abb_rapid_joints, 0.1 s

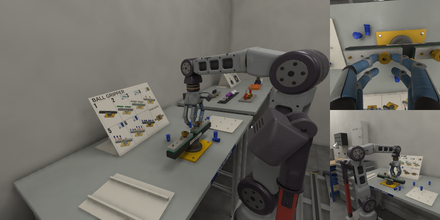R joints 15 -13 108 0 85 -104, 618 -85 113, 0 0 -100, 2 100 0, 30, tips 18 -23 147, 18 23 147, -18 23 146, -18 -23 146. Torso joints 113. Base. Camera 254 590 424, 59 -75 -30, -80 -60 -8
MoveAbsJ [15.3,-13.0,107.8,-0.2,85.4,-103.9], vmax, fine, tool0;
g_MoveTo 29.8;
Set_thumb [18.4,-22.9,146.5];
Set_index [18.4,22.9,146.8];
Set_middle [-18.4,22.8,146.3];
Set_ring [-18.4,-23.2,146.4];
Set_torso [113.0];
Set_base [0.0,0.0,0.0];

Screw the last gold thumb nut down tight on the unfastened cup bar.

MoveAbsJ [14.2,-13.9,108.5,0.2,85.3,-132.9], vmax, fine, tool0;
g_MoveTo 30.3;
Set_thumb [18.4,-23.1,146.6];
Set_middle [-18.4,23.1,146.3];
Set_ring [-18.4,-22.5,146.1];
Set_base [0.0,-0.2,0.0];
